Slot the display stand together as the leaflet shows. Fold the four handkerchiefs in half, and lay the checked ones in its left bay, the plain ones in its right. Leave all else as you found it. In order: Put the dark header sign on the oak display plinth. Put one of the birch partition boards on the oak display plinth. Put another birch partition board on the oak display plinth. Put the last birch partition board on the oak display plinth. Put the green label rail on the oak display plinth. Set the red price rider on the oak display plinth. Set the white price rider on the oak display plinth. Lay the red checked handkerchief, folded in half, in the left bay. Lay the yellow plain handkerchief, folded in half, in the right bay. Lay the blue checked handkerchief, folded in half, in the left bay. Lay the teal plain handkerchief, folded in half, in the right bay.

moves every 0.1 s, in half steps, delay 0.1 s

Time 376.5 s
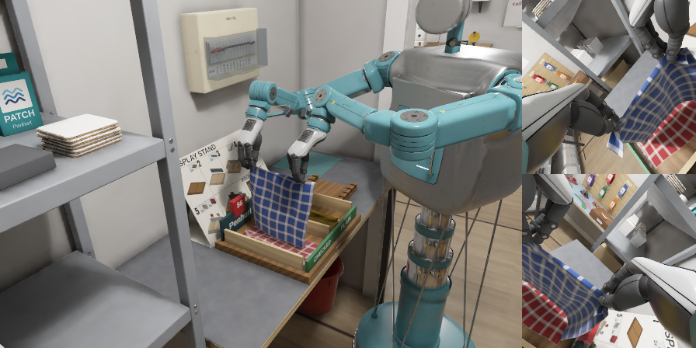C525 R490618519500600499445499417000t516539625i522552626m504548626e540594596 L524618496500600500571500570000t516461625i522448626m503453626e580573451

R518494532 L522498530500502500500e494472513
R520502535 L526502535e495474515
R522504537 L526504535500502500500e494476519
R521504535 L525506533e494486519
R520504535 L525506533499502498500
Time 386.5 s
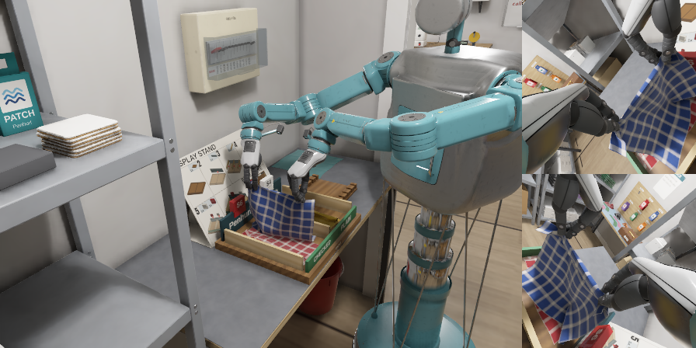C525 R490636517500600500479500402000t516539625i522552626m504548626e541599591 L523636495500600499575500566000t516461625i522448626m503453626e580577450

R495514491 L495512491
R495512493500502500500 L495510493
R496506495500502500500 L499508496
R497504499 L499504498
hold
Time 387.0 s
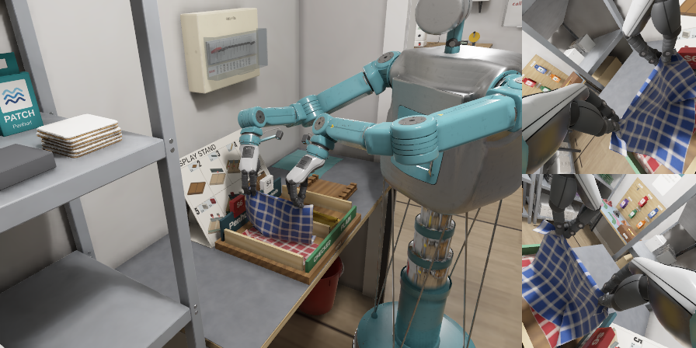C525 R489639515500600500477500403000t516539625i522552626m504548626e541600589 L522638493500600499575500566000t516461625i522448626m503453626e581578450

hold
R500500500
hold
hold
R501498502 L501498502502500499500
R501496504498502501500 L503494503
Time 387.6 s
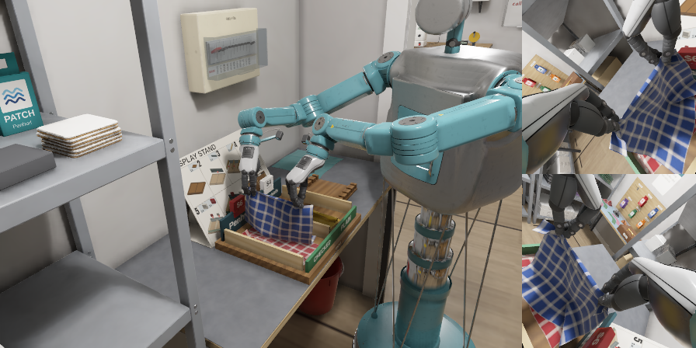C525 R489639515500600500477500403000t516539625i522552626m504548626e541600590 L522638494500600500575500566000t516461625i522448626m503453626e581578450

R505490507 L504488505
R507486508501502502500 L505482507e498484501
R506484511 L506478511
R509482514500502500500 L509476514
R509482514499504498500 L510476515
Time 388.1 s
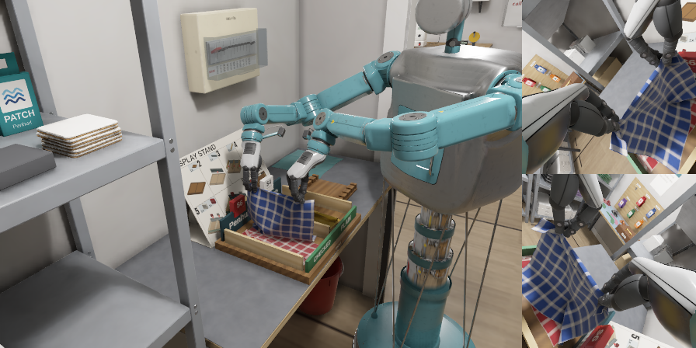C525 R490636518499600500475500403000t516539625i522552626m504548626e542600594 L523634496500600500575500566000t516460625i522448626m503453626e580575450

R509482514 L509476514
R509480514500504500500 L509476514
R510480515500504500500 L509476514
R510482515500504500500 L510476515
R509482514500504500500 L510476515
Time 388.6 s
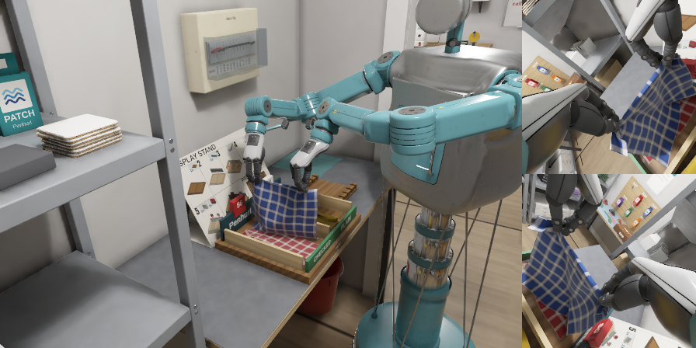C525 R493631522499600500472500404000t516539625i522552626m504548626e542599599 L526627499500600500575500566000t516460625i522448626m503453626e579572452

R509482514500504500500 L510476515
R512482515500504500500 L510476515
R513484517500506500500 L510478515
R511484517499506498500 L511480517
R511486517499504498500 L511482519
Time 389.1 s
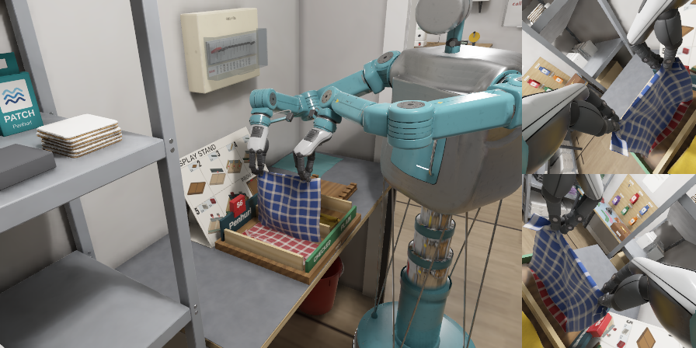C525 R496626526499600500467499406000t516539625i522552626m504548626e543598604 L529621504500600500575500566000t516460625i522449626m503453626e579570454

R513488519500504500500 L511486519
R513490517502504499500 L510488515e497488510
R509492514502504499500e503492518 L509490514
R506494511 L509494512
R506496511500502500500 L506496511
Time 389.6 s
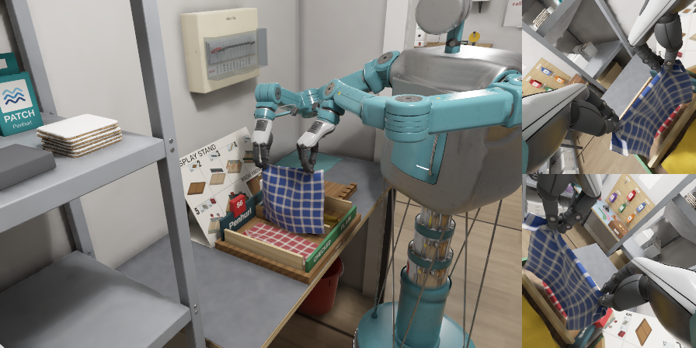C525 R499623530500600500464500407000t516539625i522552626m504548626e544597609 L532618508500600500575500566000t515460625i522449626m503453626e578568457

R505498507 L505498507
R501498504
hold
R500500500 L500500500
hold
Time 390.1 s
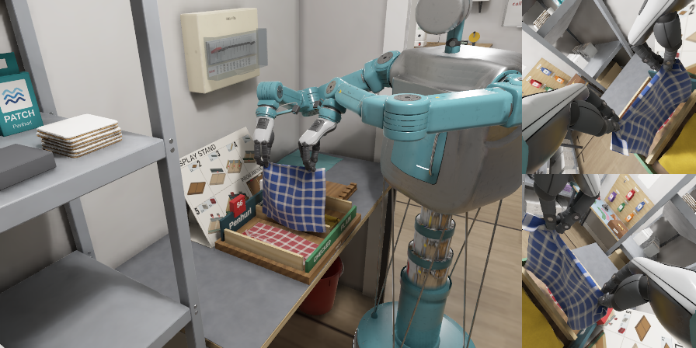C525 R500622531500600500463500407000t516539625i522552626m504548626e545597610 L532617509500600500575500566000t515460625i522449626m503453626e578568458

hold
hold
hold
hold
hold
R501502502 L501500502501500502500
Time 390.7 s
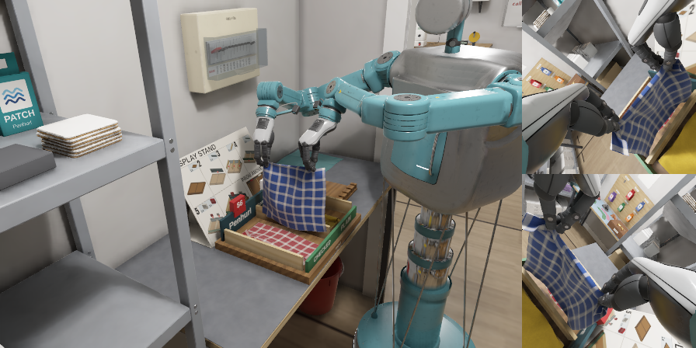C525 R500623531500600500463500407000t516539625i522552626m504548626e545597610 L532617509500600500575500566000t515460625i522449626m503453626e578568458

R503504503 L503502503
R505506507 L504508505
R505512507 L505512507
R500516500 L500516500
R495518491 L495518491
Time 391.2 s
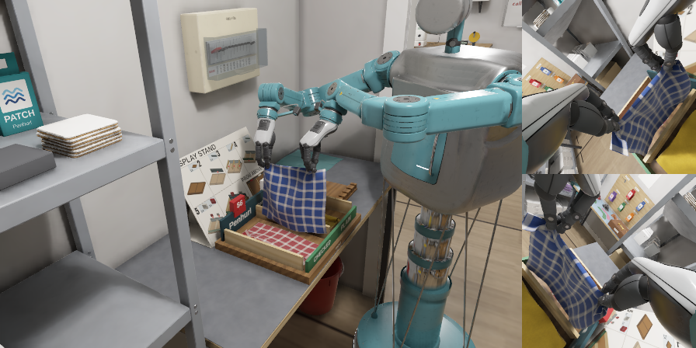C525 R501625532500600500463500407000t516539625i522552626m504548626e546598611 L533620510500600501575500566000t515460625i522449626m503453626e578569458

R490516485 L493516486
R489512483 L490512485
R489510483 L487510483
R487510483 L489510481
R487510483 L489512483
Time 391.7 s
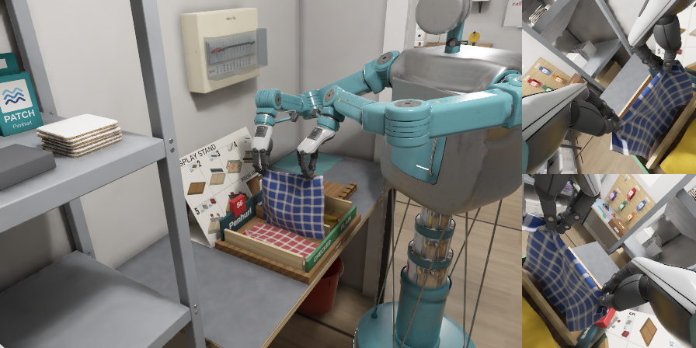C525 R498628528500600500463500407000t516539625i522552626m504548626e545599607 L530623506500600500575500566000t515460625i522449626m503453626e578571455

R489510483498500501500 L489512483
R490512485 L489512483
R490514485 L490512485
R490514485 L490514485
R490514485 L490514485
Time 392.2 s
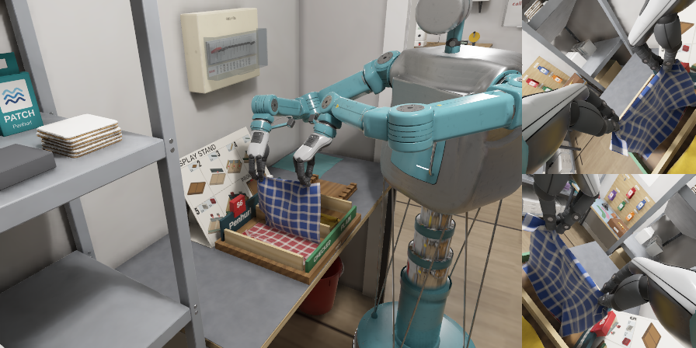C525 R495632523500600500463499407000t516539625i522552626m504548626e544600602 L527626502500600501575500566000t515460625i522449626m503453626e579572453

R490512485 L490514485
R488514485 L491516486
R491516486 L491516486
R491516486 L491516486
R491516488 L491516488
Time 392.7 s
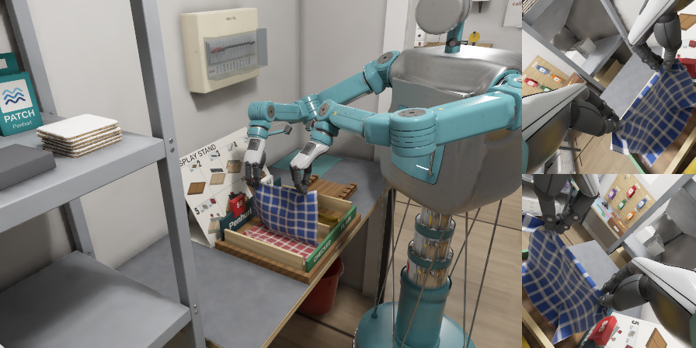C525 R492636520500600500463499407000t516539625i522552626m504548626e543601597 L525631498500600501575500566000t515460625i522449626m503453626e580575451

R491516488 L491518488
R494516489 L493518488e499498498
R494514489 L494516489e501500497
R495512491 L495512491
R495510493 L496510495
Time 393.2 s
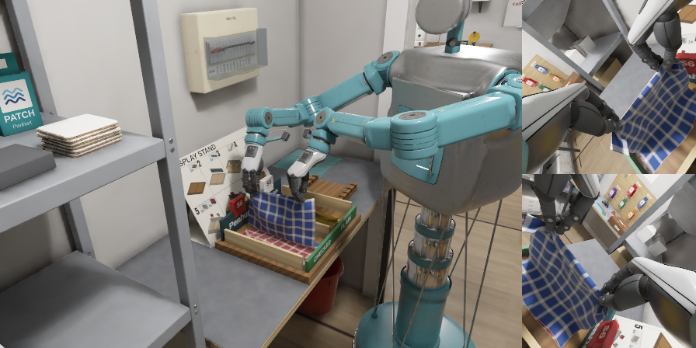C525 R490640517500600499463499407000t516539625i522552626m504548626e543602594 L523635495500600501575500566000t515460625i522449626m503453626e581576450

R497508497 L499508496
L499504498
R500502500
hold
hold
hold
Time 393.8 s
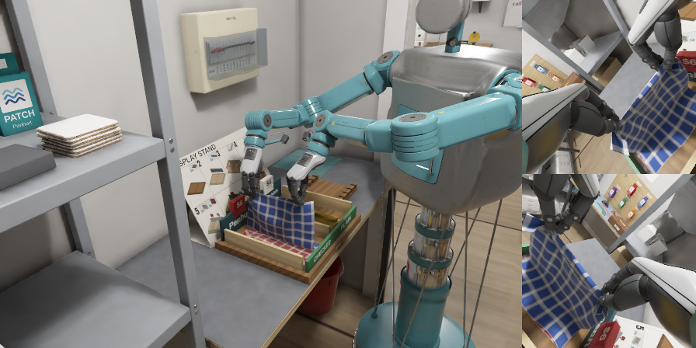C525 R490641516500600499463499407000t516539625i522552626m504548626e543602593 L523636494500600501575500566000t515460625i522449626m503453626e581576449

hold
hold
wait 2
R499502496502500499500 L497502499
R496504495 L496506495497500499500
R494510489 L494512489
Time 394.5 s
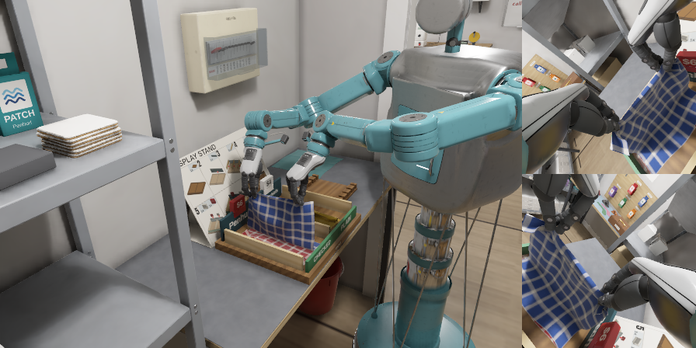C525 R490641516500600500463500407000t516539625i522552626m504548626e543602592 L522637494500600500575500566000t515460625i522449626m503453626e581576450

R491516486500502500500 L491516486
R487518483 L487518483
R486520480500502500500 L486520480
R486522480 L485522478
R486522480500502500500 L485522478
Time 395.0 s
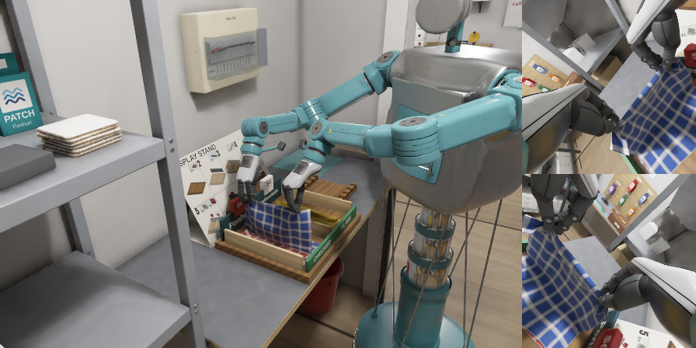C525 R486646511500600500462500408000t516539625i522552626m504548626e543602585 L519642489500600499575500566000t515460625i522449626m503453626e581579449

R483520478 L485520478
R483518478500502500500 L485520478
R487520481 L487522481
R491522488501502502500 L491524488
R501522502 L501522504
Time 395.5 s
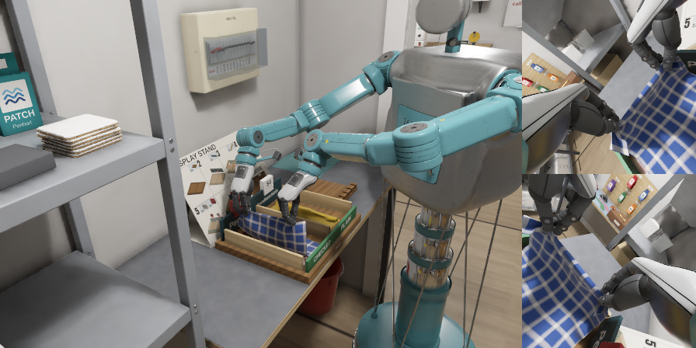C525 R483652506500600500460501408000t516539625i522552626m504548626e543601577 L515648484500600499575500566000t515460625i522449626m503453626e582582448

R511518517500502500500 L511518517
R515512524 L518512525500498500500
R517508522 L519510527500496500500e496502512
R515508522500502500500 L519510527500496500500
R515510522 L518512525500496500500
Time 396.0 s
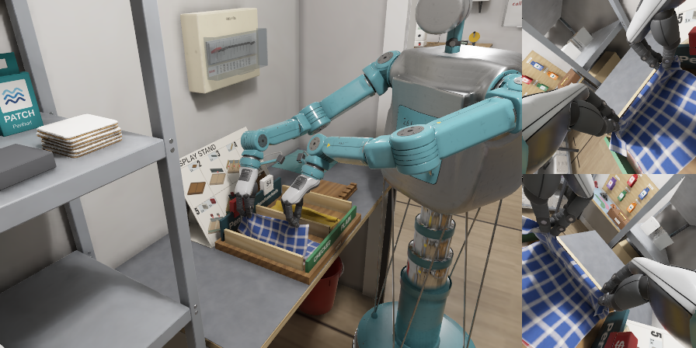C525 R486656511500600500459501409000t516539625i522552626m504548626e544606584 L519651490500600500574500568000t515460625i522449626m503453626e582584451

R514510520500502500500 L518514525500496500500
R514514520 L515516524500496500500
R513514519 L515518524e503522518
R511516519499502498500 L517520522500496500500e508534516
R513516517 L515520522e510538515
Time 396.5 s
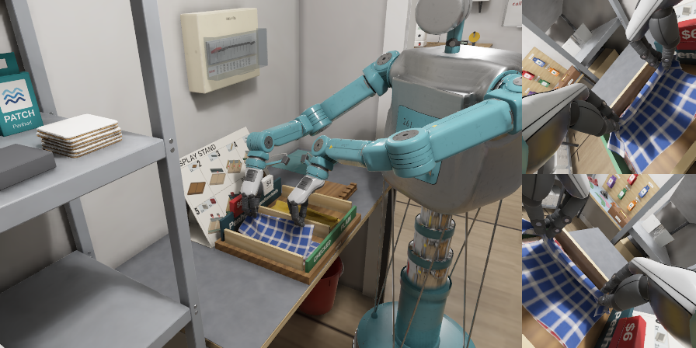C525 R490659517500600500458500409000t516539625i522552626m504548626e547609591 L524656497500600500571500570000t515460625i522449626m503453626e582590456

R513518517500502500500 L514522520500496500500e511540517
R513518517 L513524519e513540517
R513518517 L513524519500498500500e515538518
R510518515 L513526519500498500500e516538520
R509522514 L513526517500498500500e516536520
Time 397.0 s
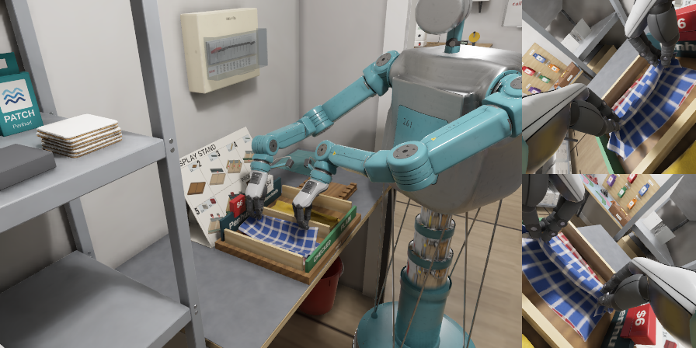C525 R493664521500600500457500410000t516539625i522552626m504548626e550612596 L528662502500600500569500572000t515460625i522449626m503453626e586600461

R508522510500502500500 L509528514
R505522509 L508526510
R505518507 L505520507
R504514505 L504516505500498500500
R501510504 L503512503
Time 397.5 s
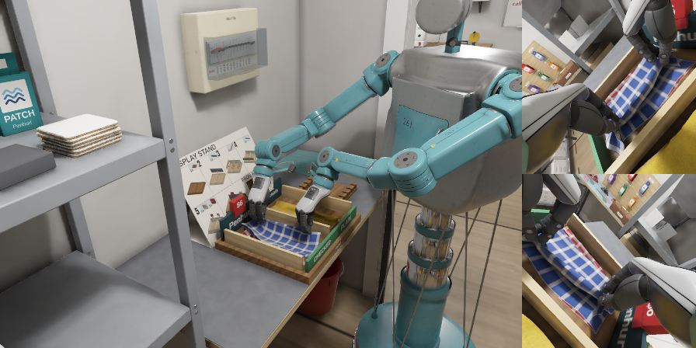C525 R495669523500600500456500410000t516539625i522552626m504548626e552614598 L529668504500600500569500573000t515460625i522449626m503453626e588605464

R501506502 L501508502
hold
R500500500
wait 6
R501504502 L502502499
R501506504 L503506501
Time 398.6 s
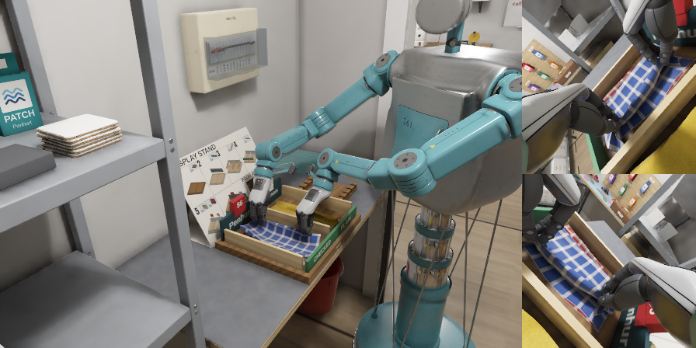C525 R495670523500600500456500410000t516539625i522552626m504548626e552614598 L530669505500600500568500573000t515460625i522449626m503453626e588605465

R502508506 L501508502
R501506504 L501508502e506512504
R501508502 L500508500e510516503
R502508499 L499510498e510514503
R502508499 L499510496
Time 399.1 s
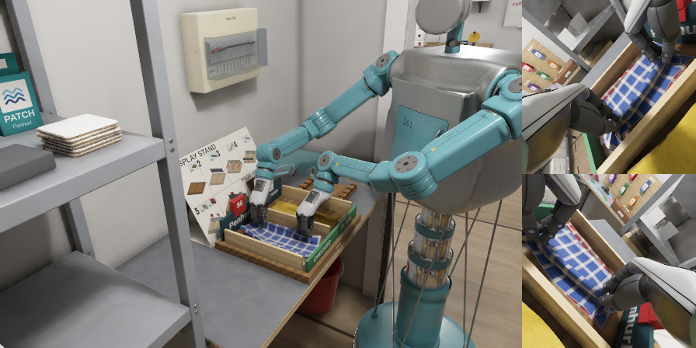C525 R495672524500600500456500410000t516539625i522552626m504548626e553615598 L530672505500600500568500573000t515460625i522449626m503453626e590608466

R499508498 L497508497
R497508497 L496506495
R497506497 L497506497
hold
hold
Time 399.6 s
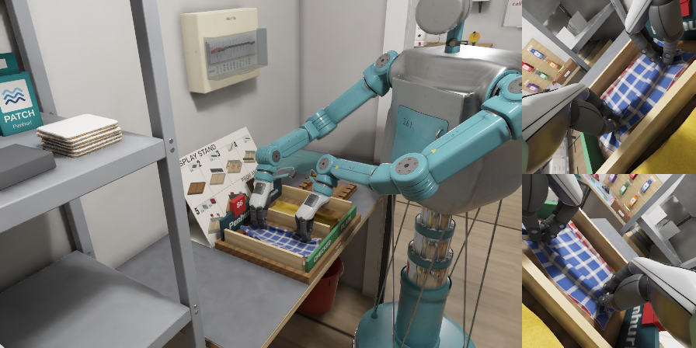C525 R495674524500600500456500410000t516539625i522552626m504548626e553615597 L529673504500600500568500573000t515460625i522449626m503453626e590609466

L500500500
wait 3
R500502500 L500502500
L500504500
hold
R500502500 L500502500
L502504499
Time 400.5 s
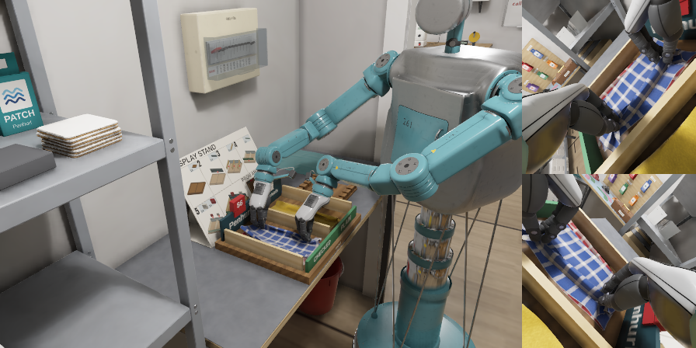C525 R495674524500600500456500410000t516539625i522552626m504548626e553615597 L529674504500600500568500573000t515460625i522449626m503453626e590609466

R500504500
L500502500
hold
L500502500
hold
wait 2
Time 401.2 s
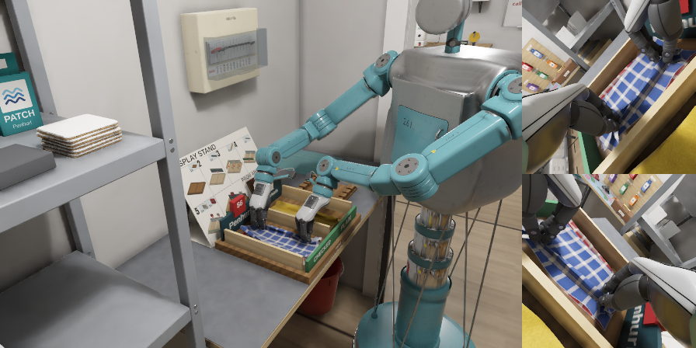C525 R495674524500600500456500410000t516539625i522552626m504548626e553615597 L529675504500600500568500573000t515460625i522449626m503453626e590609466

hold
R500504500 L500502500
L499506498
R499504498 L499508498
R499504498 L500506500
L500506500
L500504500
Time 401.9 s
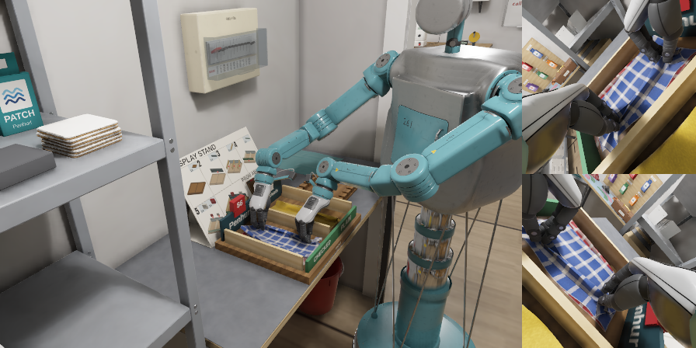C525 R495675523500600500456500410000t516539625i522552626m504548626e553615596 L529676504500600500568500573000t515461625i522449626m503453626e591609467

L500502500
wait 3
Rt500507498i499495499m500499499 Lt500492497i498504498m501500499
R498502501502500499500t499495499i499508501m500512500 L499502498502500499500t500504500i499493501m500489501
R497502499t499481499i499521500m500525500 L499502496t500516500i499482501m500480502
R499500496502500499500t499477500i499525500m500527500 L498502494502500499500t500521500i500479500m500479501
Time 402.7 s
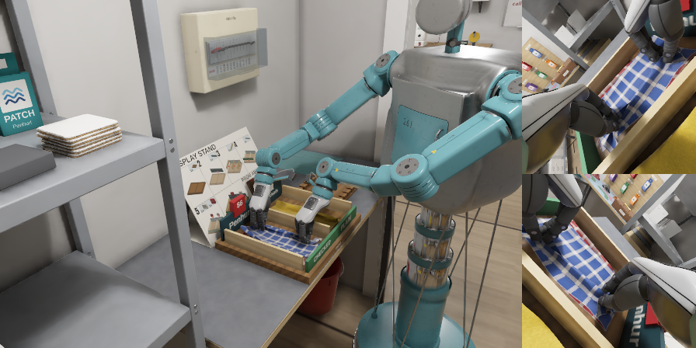C525 R495676524501600501456501410010t515534625i521559627m504559626e553615595 L529676503501600500569499573006t515464625i521443626m504444626e591609466

Rt500481500i500518499m500517499 L497500497t500517499i500481499m501485499
Ri500509499m500509499 L497502497i500485498m501485498
R497500499 L497502497i500490498m501488498
Ri500502500 L499500496i500493498m500494499
R499500496 L499500496i500501500m500501500
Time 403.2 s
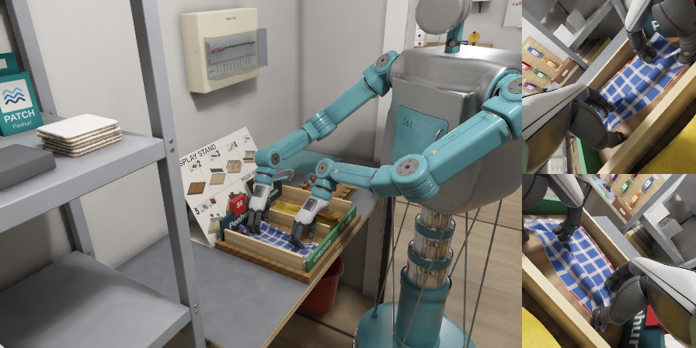C525 R494676523501600502456502410047t515516625i521578625m504578625e552615595 L528676502501600501569499573045t515481624i521420624m505422624e591609466

L497500497i500505501m499503501
L497500497
L499500496i500503501
R499502498 L499500496
R499504498
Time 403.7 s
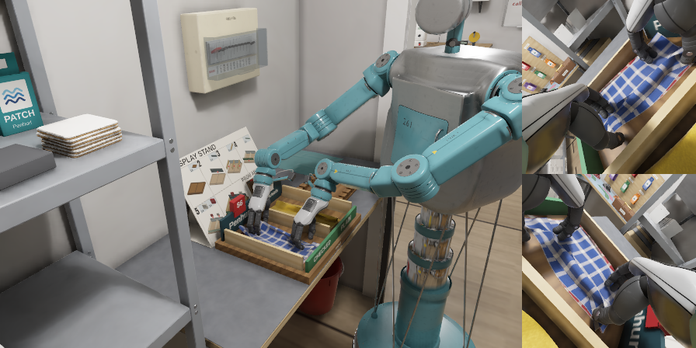C525 R494676523501600502456502410048t515515625i521578626m504578625e552615594 L528676502501600501569499573041t515481624i521425625m504425625e591609465

R497504499
L500502500
R500502500
hold
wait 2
R500496500 L500498500m501500500
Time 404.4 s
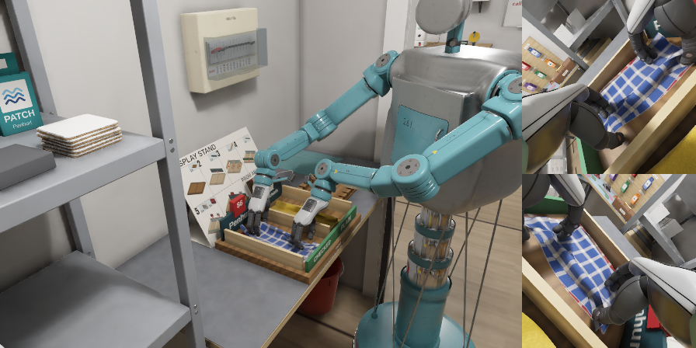C525 R494676522501600501456502410048t515515625i521578626m504578625e552615594 L527676502501600501569499573041t515481624i521425625m504425625e591609465

R500492500 L500492500
R500480500 L500480500
R500470500 L500470500
R500460500 L499460498m499500500
R500452500 L498450501
